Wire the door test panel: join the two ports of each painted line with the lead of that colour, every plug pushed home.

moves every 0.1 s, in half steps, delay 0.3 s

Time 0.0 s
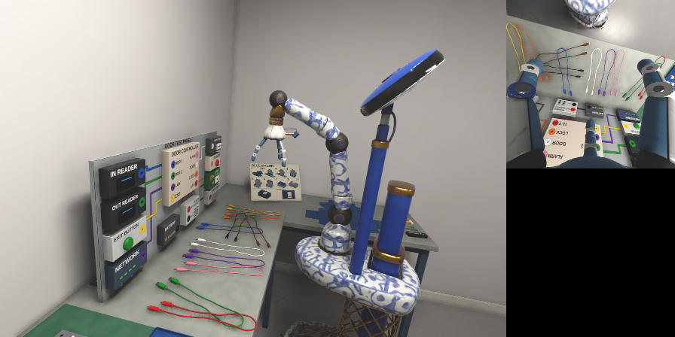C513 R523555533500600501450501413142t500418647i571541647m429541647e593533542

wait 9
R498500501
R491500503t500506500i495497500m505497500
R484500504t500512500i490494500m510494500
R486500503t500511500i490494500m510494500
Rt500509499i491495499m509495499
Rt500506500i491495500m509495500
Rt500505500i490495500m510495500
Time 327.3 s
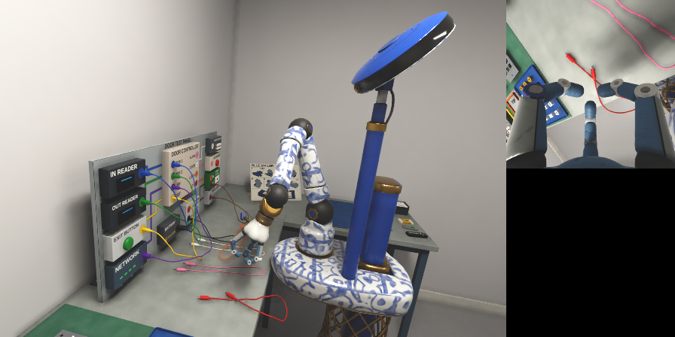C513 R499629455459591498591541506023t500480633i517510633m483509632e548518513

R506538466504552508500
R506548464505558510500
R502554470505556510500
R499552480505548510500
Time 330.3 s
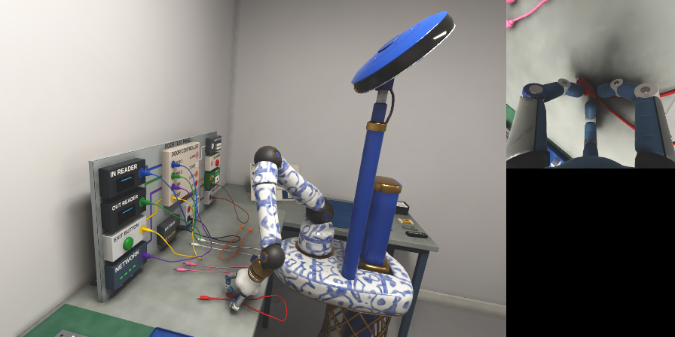C513 R493660448456585530570553452023t500480633i517510633m483509632e513544480

hold
hold
R500502500498500502500
R502504502t500503500i498499500m502499500
R502504502t500505500i496498500m504498500
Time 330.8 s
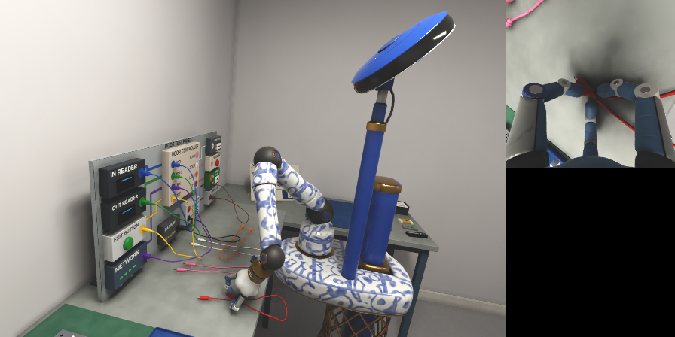C513 R493660448456585530570553452023t500480633i517510633m483509632e513544480

Rt500505500
Rt500499500i496498500m504498500
Rt500498500i496498500m504498500
Ri496498500m504498500
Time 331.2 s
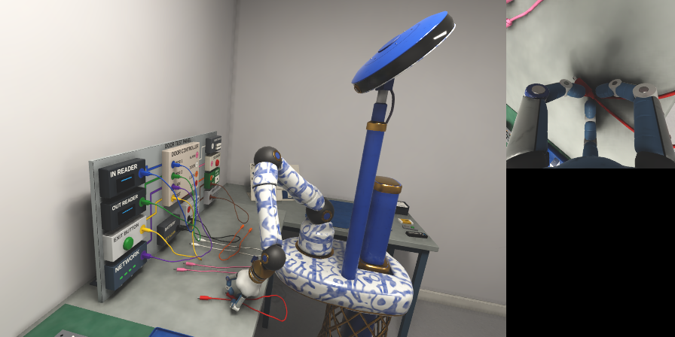C513 R493661448456585529570553452016t500484632i514507632m486508632e513544479

Ri496498500m504498500
Ri496498500m504498500
Ri496498500m504498500
Ri500501500m505498500
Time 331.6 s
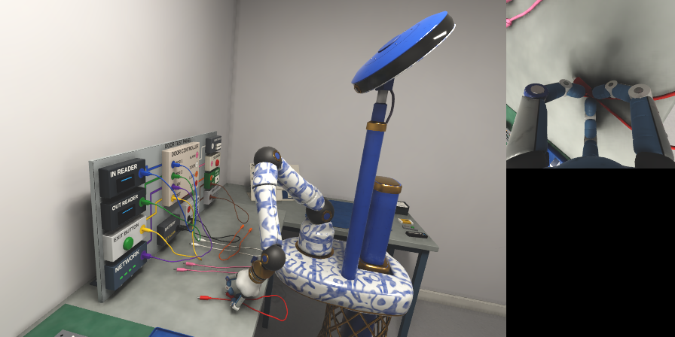C513 R493661448456585529570553452011t500482632i510505632m490505633e513545479

Rt500504498i495498496m505498496
Rt500505498i494498496m505498496
hold
R500494500
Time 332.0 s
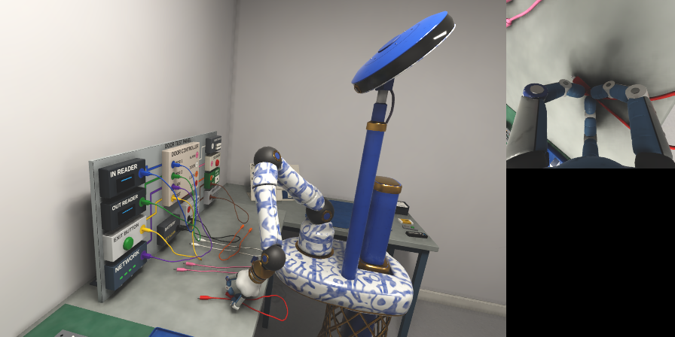C513 R493661448456585529570553452008t500482632i510504633m492504634e513545479

R500490500m505498497
R500486500t500501500i494498496m506498496
R500480500t500502500i493498496m507498496
R500474500i492498495m508498495
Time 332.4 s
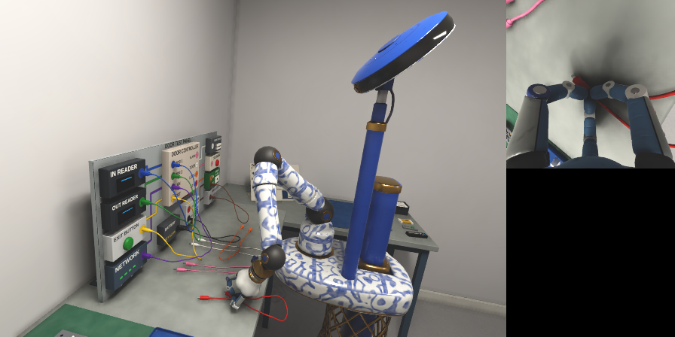C513 R493660448456585529570553452005t500487630i509503632m492503632e514544480

R500470500t500503499i491498495m509497495
R498472500t500503499i490497494m510497494
R500478500i489497494
R500486500t500503499i488496493m512496493
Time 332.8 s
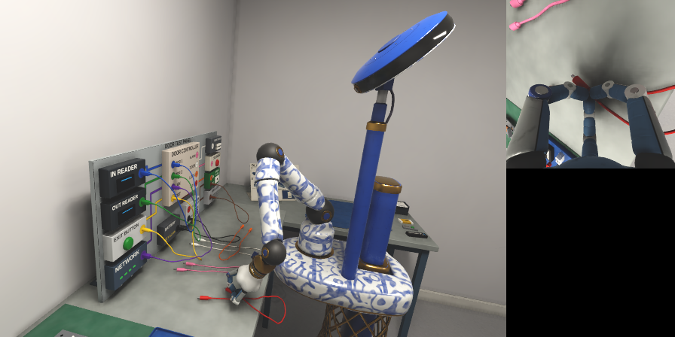C513 R493655448456585529570553452003t500489630i509502632m492502632e516540482

Rt500504498i487496491m513496491
R500500500i487496491
Rt500505497i485495489m515495489
R500496500t500506497
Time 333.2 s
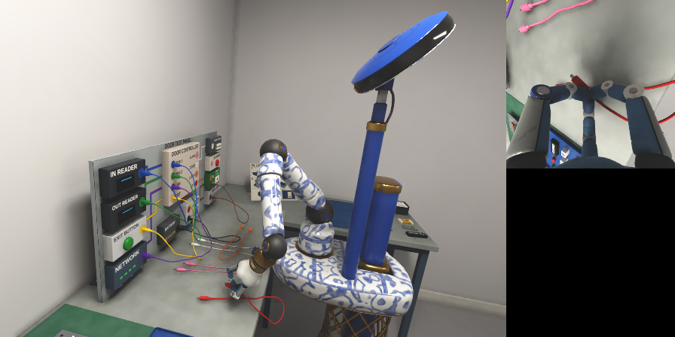C513 R493652448456585529570553452002t500490630i508501633m492501633e518538483

R504484498i484494488m516494488
R508464500t500507496i484494488m516494487
R509434514t500507495i483493487m517493486
R506410532t500508495i482493486m518493486e565438557
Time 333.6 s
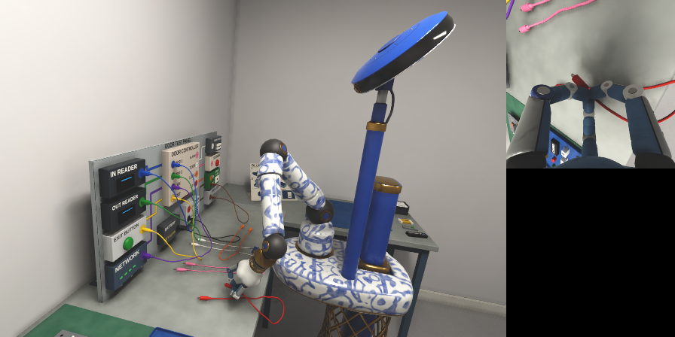C513 R494650448456585529570553452001t500491630i508501633m492501633e519537483

R497404556t500508494i482493485m519493485e584432571
R486412575500500498500t500509494i481492484m519492484
R477424591t500510493i480492483m520492483
R471436600500500500500m521491482
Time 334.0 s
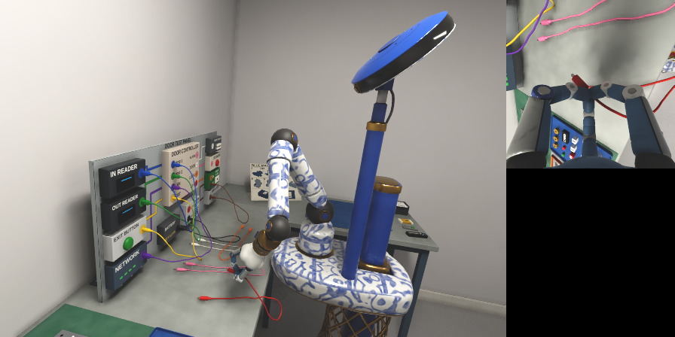C513 R494633454455585529570553452001t500491631i508501633m492501634e533525494

R468450604500498502500t500511492i479491481m521491481
R466460608500494500500m522491480
R464470612502490500500t500509494i481492484m519492484
R460478614502488502500t500510493i480492483m520492483
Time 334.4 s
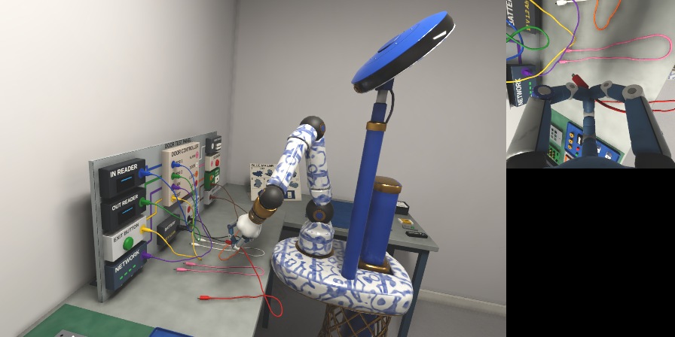C513 R489620475455585529570553452000t500491631i508501634m492501634e561515501

R458488616502486500500t500511492i478491481m522491480
R458496618502484500500t500513490i477490478m524490477
R458504616502484500500i476489477
R458512614502484500500m525489477
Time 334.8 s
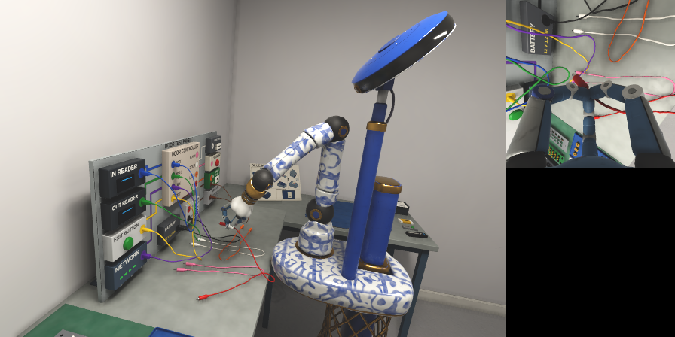C513 R480615499454585525574552458000t500491631i508501634m492501634e573514497

R454522613502482500500
R452528611502482500500m525489476
R452534609502484498500t500514489i475489476
R450538605502486498500e437526600
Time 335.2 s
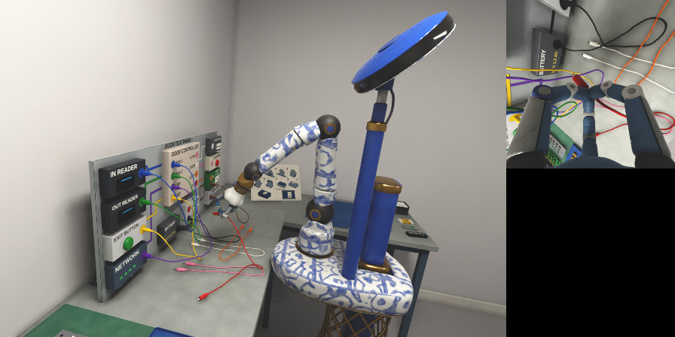C513 R470618523451585519579552468000t500491631i508501634m493501634e565514505

R441544597502486500500e443538621
R435546592500486500500e449552629
R432540574500488500500e452558611
R435532556500490500500
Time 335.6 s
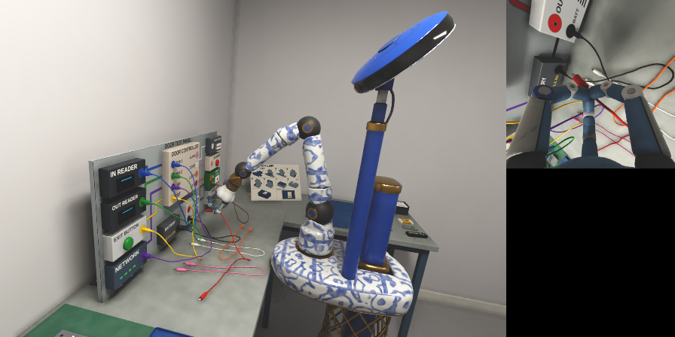C513 R459625546450586514582552477000t500491631i508501634m493501634e551520526

R448520533
R465510512
R482504501t500513490i477490478m523490478
Rt500510493i480492483m520492483
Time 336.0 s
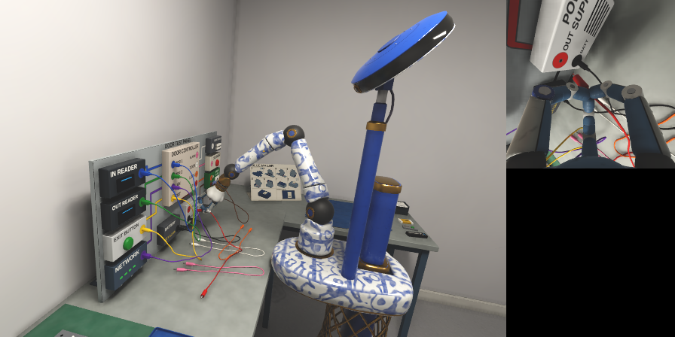C513 R445631559450586510584551482000t500491631i508501634m493501634e543531545

hold
R500502498
hold
hold
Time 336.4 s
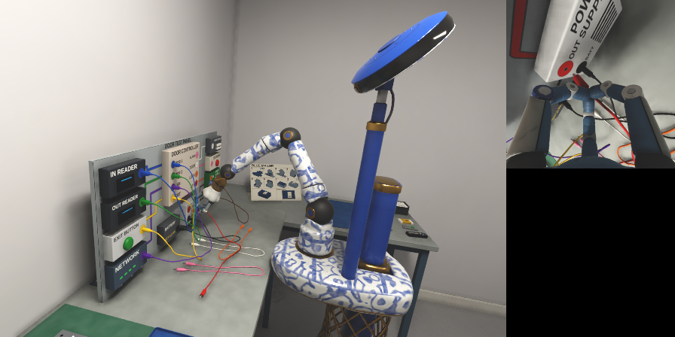C513 R443631559450586510584551483000t500491632i508501634m493501634e541532545

hold
hold
hold
hold
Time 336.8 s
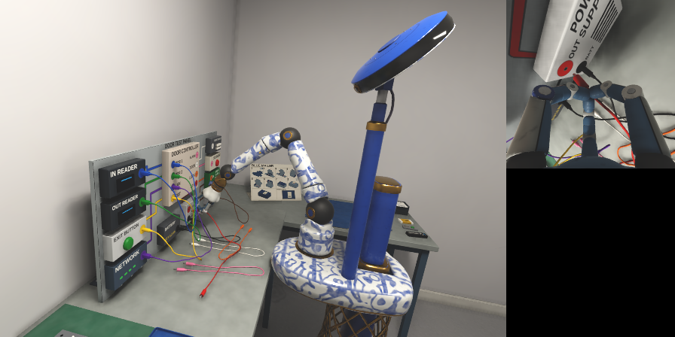C513 R443632559450586510584551483000t500491632i507501634m493501634e541532545

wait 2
R500500500502500504500
R498500502503500510500
R498500502503500516500
R498502504505500518500
R498504502505500518500
R498502500505500518500
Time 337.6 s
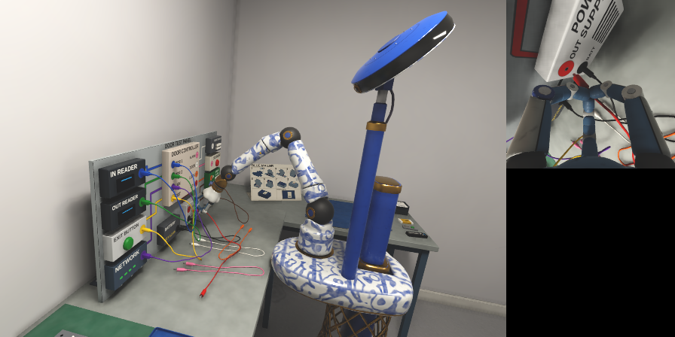C513 R443632559446583511581556483000t500491632i507501634m493501634e541530543

R498500500503500516500
R498498502503500514500
R496500504502500508500
R492500502
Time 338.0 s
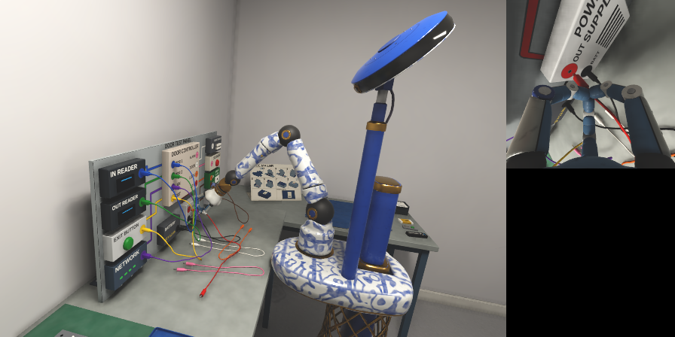C513 R442632560435575513573567485000t500491632i507501634m493501634e537528534

R492504500
R494506498
R492504496
R492504496
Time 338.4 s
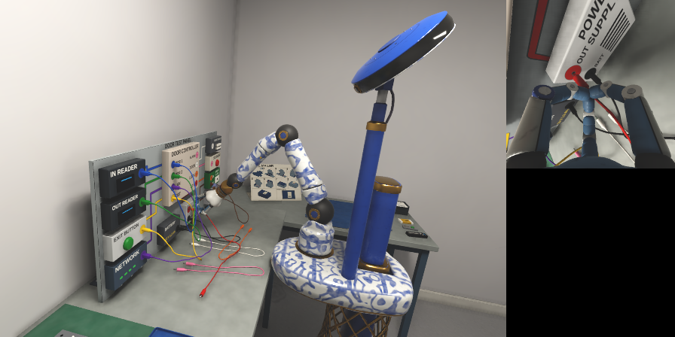C513 R441632560431571514570570486000t500491632i507501634m493501634e535528532

R492500500
R490498505t500511492i478491481m522491481
Rt500513490i477489478m524489478
R494498502t500514488i475488475m525488475
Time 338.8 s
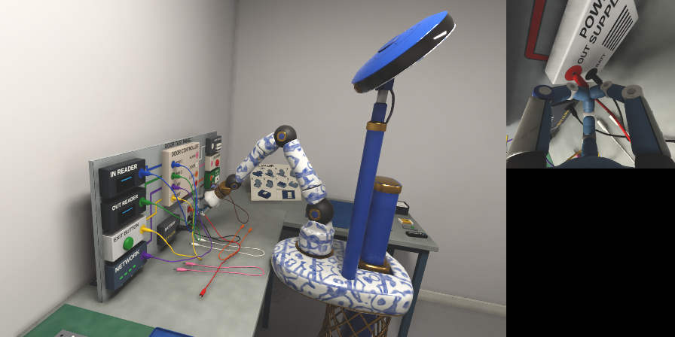C513 R439633559431571514570570486000t500491632i507501634m493501634e533529531

hold
hold
R488496503
R482496503
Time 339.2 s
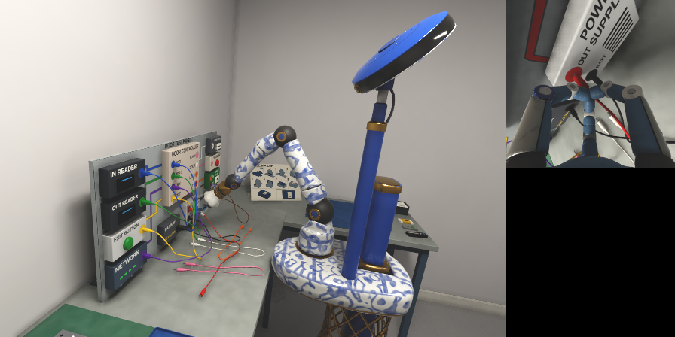C513 R439633560432572514570570486000t500491632i507502634m493501634e533529532

R478496505
R476496505
R476496505
R472498506
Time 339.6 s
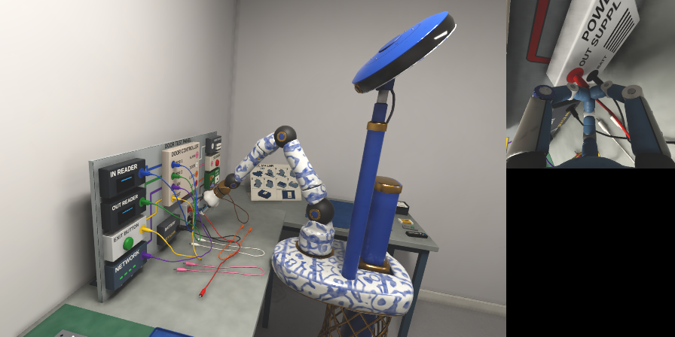C513 R438632560432571514570570486000t500492632i507502634m493502634e533530533

R472500504t500513489
R474502501i475486476
R478500503
R480498505
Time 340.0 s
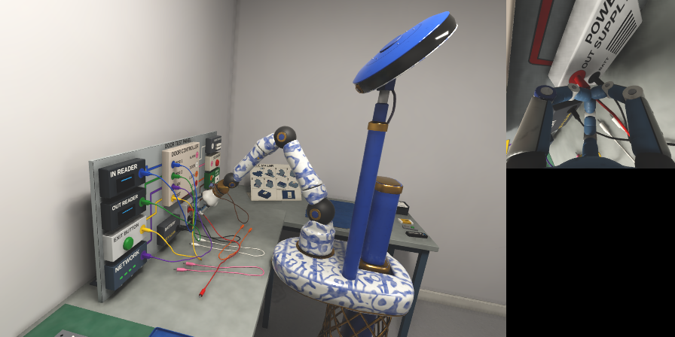C513 R437633561432572514571569486000t500494631i507504634m492504634e533530534

hold
hold
R490498503t500511490m525486476
R500496500500500500500t500506493i482490483m518490483
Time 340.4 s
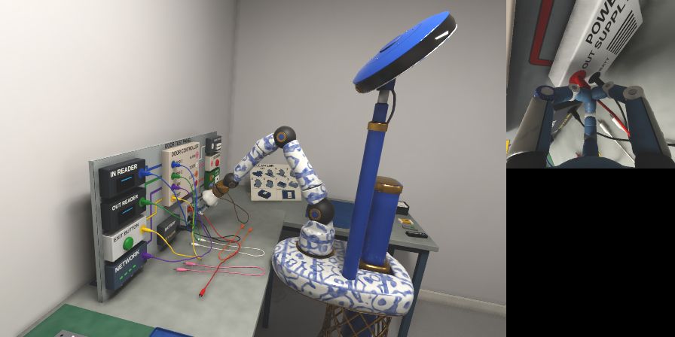C513 R437632561432572514571569486000t500494631i507504634m492504634e533530534

R506492498t500496498i497499493m503499493
R510488497t500489501i508506498m492506498
R522478495t500489502i510508499m490508499
R538466490500498500500
